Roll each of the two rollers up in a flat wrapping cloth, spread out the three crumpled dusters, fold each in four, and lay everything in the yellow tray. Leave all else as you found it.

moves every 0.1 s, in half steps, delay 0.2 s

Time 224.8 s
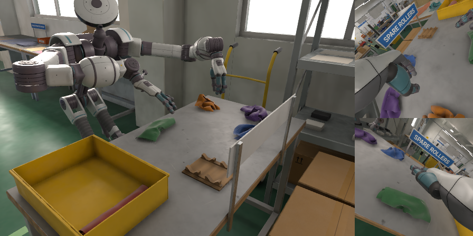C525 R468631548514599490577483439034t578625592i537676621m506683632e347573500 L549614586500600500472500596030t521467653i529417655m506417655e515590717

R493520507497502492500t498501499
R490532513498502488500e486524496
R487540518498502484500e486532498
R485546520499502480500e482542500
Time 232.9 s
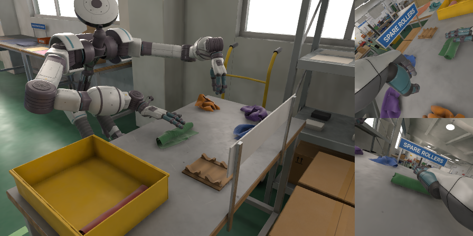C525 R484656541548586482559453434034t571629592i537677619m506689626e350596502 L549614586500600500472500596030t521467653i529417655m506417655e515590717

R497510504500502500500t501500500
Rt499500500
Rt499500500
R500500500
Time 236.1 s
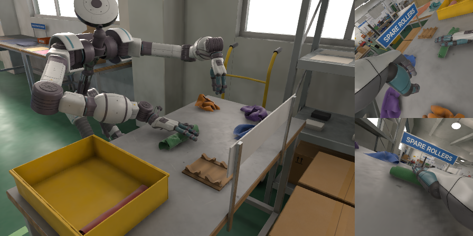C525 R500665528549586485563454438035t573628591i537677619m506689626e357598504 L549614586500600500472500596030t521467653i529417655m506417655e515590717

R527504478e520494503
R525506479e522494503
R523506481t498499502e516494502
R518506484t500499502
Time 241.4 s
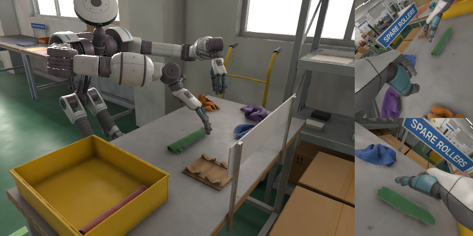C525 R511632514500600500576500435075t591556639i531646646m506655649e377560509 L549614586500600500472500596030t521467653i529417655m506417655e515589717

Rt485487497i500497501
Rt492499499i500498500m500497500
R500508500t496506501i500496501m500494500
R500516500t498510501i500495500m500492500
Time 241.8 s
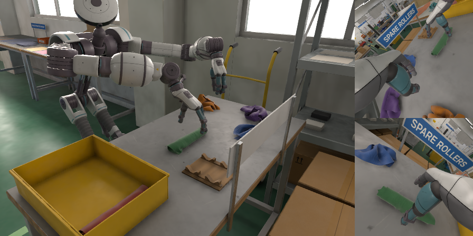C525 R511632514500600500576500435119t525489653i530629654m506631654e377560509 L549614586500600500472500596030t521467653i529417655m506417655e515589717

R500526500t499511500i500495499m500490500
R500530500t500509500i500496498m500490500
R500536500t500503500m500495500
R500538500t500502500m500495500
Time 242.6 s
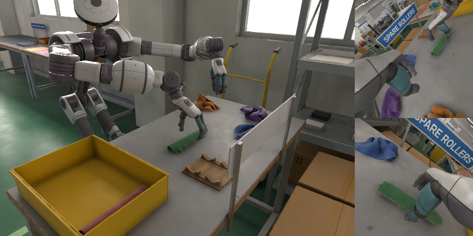C525 R511643514500600500576500435091t522503653i530615654m506614654e378566509 L549614586500600500472500596030t521467653i529417655m506417655e515589717

R500520500t500497500e500508500
R500514500e500506500
R500506500
hold
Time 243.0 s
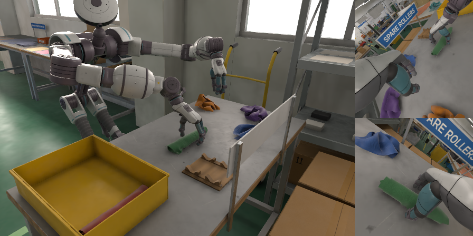C525 R511649514500600500576500435086t522506654i530612655m506613654e379569509 L549614586500600500472500596030t521467653i529417655m506417655e515589717

Ri500499500
hold
Ri500498500m500498500
Rt500503500i500495500m500495500
Ri500495500
Rt500503500i500495500m500495500
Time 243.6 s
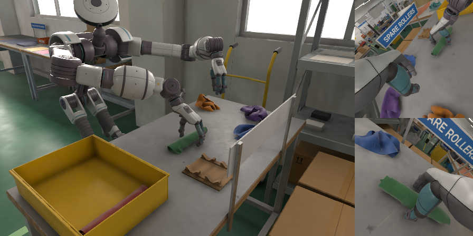C525 R511650514500600500576500435087t521504654i530612655m506612654e379569509 L549614586500600500472500596030t521467653i529417655m506417655e515589717

Rt500503500i500495500m500495500
Rt500503500i500495500m500495500
Rt500503500i500495500m500495500
Rt500503500i500495500m499495500
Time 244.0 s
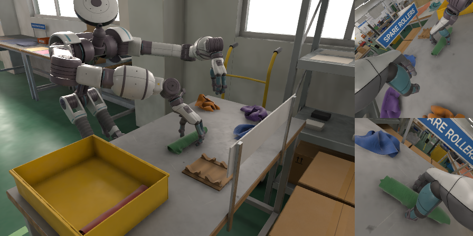C525 R511650514500600500576500435078t522507654i530605655m506606654e379569509 L549614586500600500472500596030t521467653i529417655m506417655e515589717

Rt500503500i500495500m499495500
Rt500504500i500495500m500495500
Rt500504500i500495500m500495500
Rt500504500i500495500m500495500
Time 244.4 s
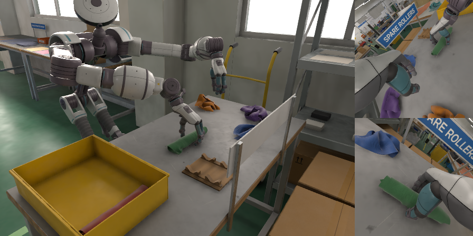C525 R511650514500600500576500435068t522511654i530599655m506599654e379569509 L549614586500600500472500596030t521467653i529417655m506417655e515589717

Rt500504500i500495500m500495500
Rt500505500i500495500m500495500
Rt500505500i500495500m500495500
Rt500505500i500495500m500495500
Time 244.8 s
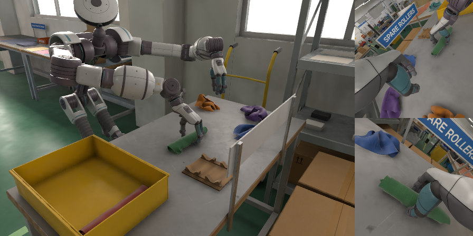C525 R511650514500600500576500435056t522516654i530592655m506593654e379569509 L549614586500600500472500596030t521467653i529417655m506417655e515589717

Rt500505500i500495500m500495500
Rt500505500i500495500m500495500
Rt500506500i500495500m500495500
Rt500506500i500495500m500495500
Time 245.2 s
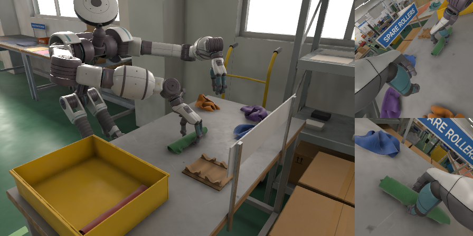C525 R511650514500600500576500435044t522522654i530586655m506586654e379569509 L549614586500600500472500596030t521467653i529417655m506417655e515589717

Rt500506500i500494500m500495500
Rt500503500i500493500m500494500
Rt500503499i500497499m500494499
Rm500497499
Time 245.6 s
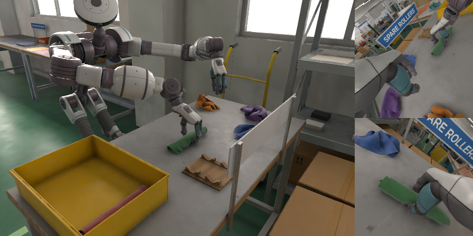C525 R511650514500600500576500435037t522525654i530583655m506582655e379569509 L549614586500600500472500596030t521467653i529417655m506417655e515589717

Rt501517497i500490497m500496498
Rt502527495i500483496m501492497
Rt502535491i500478493m501489496
hold
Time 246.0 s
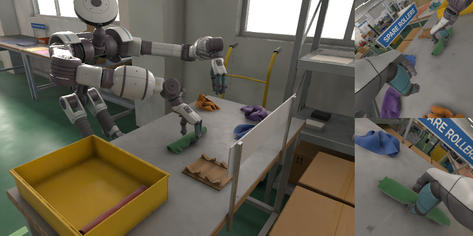C525 R511650514500600500576500435036t522524654i530580655m505580655e379569509 L549614586500600500472500596030t521467653i529417655m506417655e515589717

hold
Rt503534491
hold
hold
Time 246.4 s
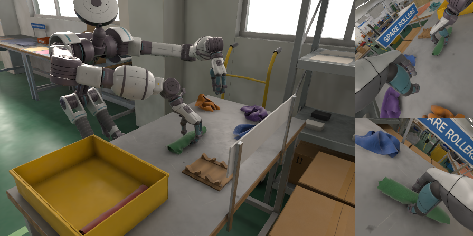C525 R511650514500600500576500435035t521525654i531580655m506580655e379569509 L549614586500600500472500596030t521467653i529417655m506417655e515589717

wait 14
R500496500
R500490500
R500482500
R500476500
R500472500
R500470502
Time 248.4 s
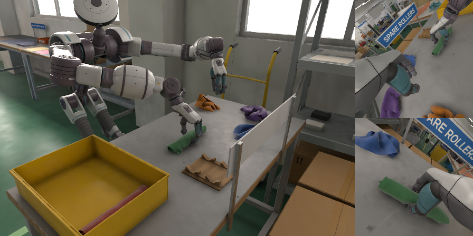C525 R511649514500600500576500435035t521525654i531580655m506580655e379569509 L549614586500600500472500596030t521467653i529417655m506417655e515589717

R500474502
R500478500
R500484500e504484503
R500488500e504486503
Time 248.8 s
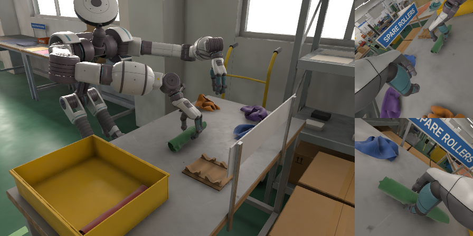C525 R511643514500600500576500435035t521525654i531580655m506581655e378567509 L549614586500600500472500596030t521467653i529417655m506417655e515589717

hold
hold
R500498500
hold
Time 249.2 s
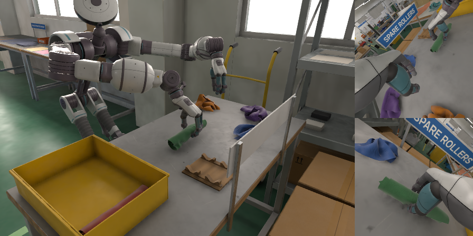C525 R511641514500600500576500435035t521525654i531580655m506581655e378565509 L549614586500600500472500596030t521467653i529417655m506417655e515589717

hold
hold
R498484498
R497470495
R495454493
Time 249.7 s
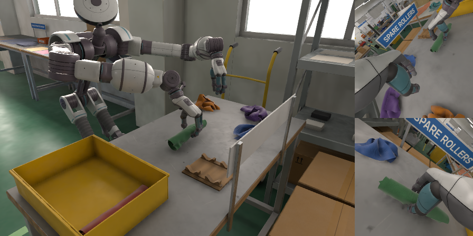C525 R511641514500600500576500435035t521525654i531580655m506581655e378565509 L549614586500600500472500596030t521467653i529417655m506417655e515589717

R493444493
R491432491e488466498
R489430490e486464498
R486430484e482470498
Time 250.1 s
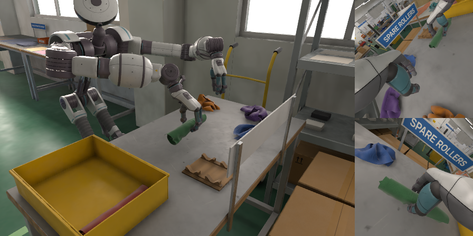C525 R510633513500600500576500435035t521525654i531580655m506581655e376562509 L549614586500600500472500596030t521467653i529417655m506417655e515589717

R481434477e475474494
R471450464e469478492 Le500500500
R466462455e461482491
R457486448e456502486
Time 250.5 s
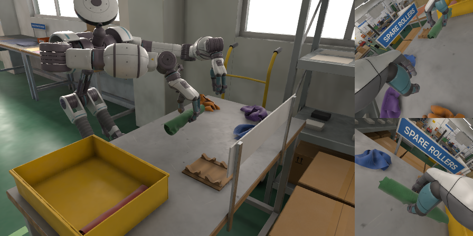C525 R507618509500600500576500435035t521525654i531580655m506581655e372555508 L549614586500600500472500596030t521467653i529417655m506417655e515589717

R459484446e453500488 Le500496500
R455496445e457502488
R453504445e457508488
R459490444e455504490
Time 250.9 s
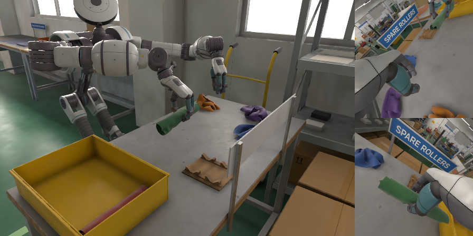C525 R500613499500600500576500435035t521525654i531580655m506581655e363553505 L549613586501600500472501596030t521467653i529417655m506417655e515588717

R457494446e455500492
R453502445e455506492
R457492444e461504493
R455498445e458506494
